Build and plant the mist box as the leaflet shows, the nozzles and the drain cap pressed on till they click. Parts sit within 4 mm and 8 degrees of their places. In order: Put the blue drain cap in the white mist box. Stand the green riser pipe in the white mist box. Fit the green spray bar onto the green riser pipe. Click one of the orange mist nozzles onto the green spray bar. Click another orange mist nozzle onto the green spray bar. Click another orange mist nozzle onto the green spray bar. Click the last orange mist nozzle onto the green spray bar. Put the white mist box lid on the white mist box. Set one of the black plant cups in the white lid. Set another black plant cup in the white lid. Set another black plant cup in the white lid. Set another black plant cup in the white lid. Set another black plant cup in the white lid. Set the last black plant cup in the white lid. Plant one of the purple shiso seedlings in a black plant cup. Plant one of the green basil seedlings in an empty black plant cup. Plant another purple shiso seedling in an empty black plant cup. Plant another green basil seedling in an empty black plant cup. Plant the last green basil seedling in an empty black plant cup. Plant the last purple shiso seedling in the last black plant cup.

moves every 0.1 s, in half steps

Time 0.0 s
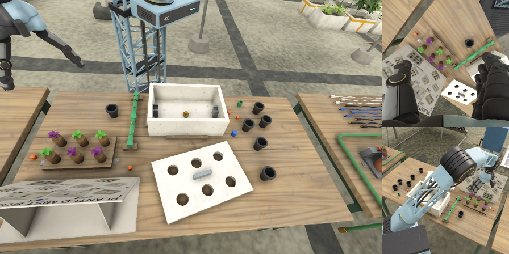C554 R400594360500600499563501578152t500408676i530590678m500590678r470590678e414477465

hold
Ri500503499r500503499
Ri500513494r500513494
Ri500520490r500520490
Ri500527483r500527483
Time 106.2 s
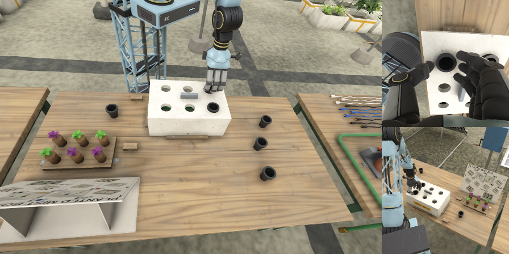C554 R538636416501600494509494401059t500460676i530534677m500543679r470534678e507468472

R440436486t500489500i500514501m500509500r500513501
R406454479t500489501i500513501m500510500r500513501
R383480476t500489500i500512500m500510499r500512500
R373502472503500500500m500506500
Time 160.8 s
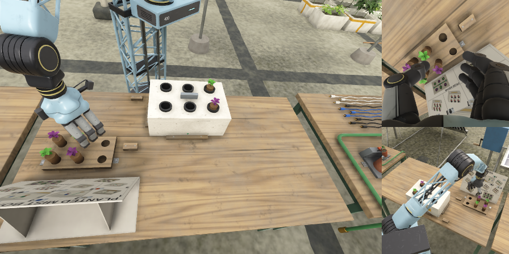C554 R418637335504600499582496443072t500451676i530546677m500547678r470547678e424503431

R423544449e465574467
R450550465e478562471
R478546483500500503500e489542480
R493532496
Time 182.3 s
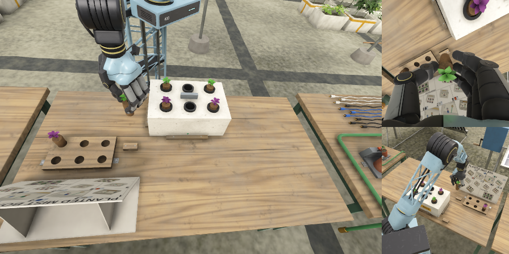C554 R460616359502600498591497458031t500473675i530524678m500527678r470523678e444476451

R619476552
R618480554
R622486555
R622488555
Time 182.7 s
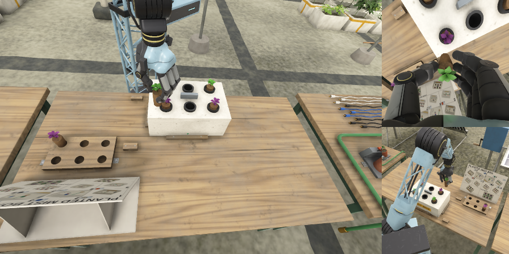C554 R484612370502600498591497458031t500473675i530524678m500527678r470523678e455469456

R619492552
R616498552
R602510546
R580530537
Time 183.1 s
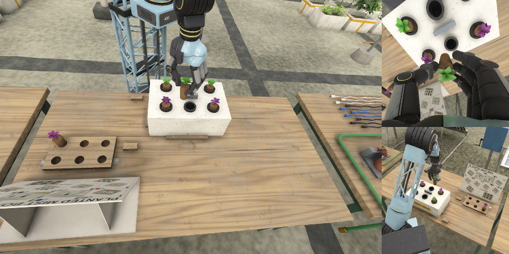C554 R508612380502600498591497458031t500473675i530524678m500527678r470523678e466467459

R548540521
R521538508
R503524503
R499510501
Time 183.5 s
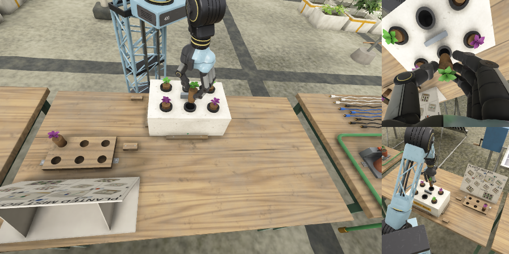C554 R514619383503600499591497458031t500473675i530524678m500527678r470523678e470470456

hold
R500500500
hold
R497508500
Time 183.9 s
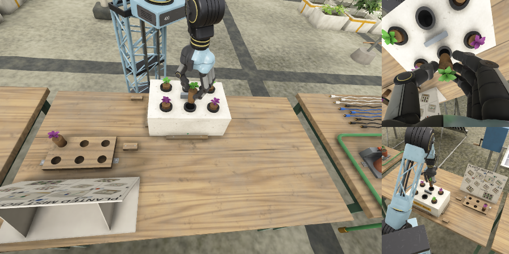C554 R514620383503600499591497458031t500473675i530524678m500527678r470523678e470470456

R497524500499500499500
R499542501
R500552500497500497500e501522472
R500556500e501526469
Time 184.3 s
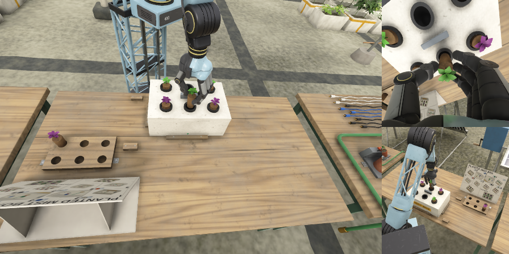C554 R514628383504600497591495458031t500473675i530524678m500527678r470523678e470473452

R499556501e506526469
R499552501e511524471
R501540501e509520478
R501524501e506512486
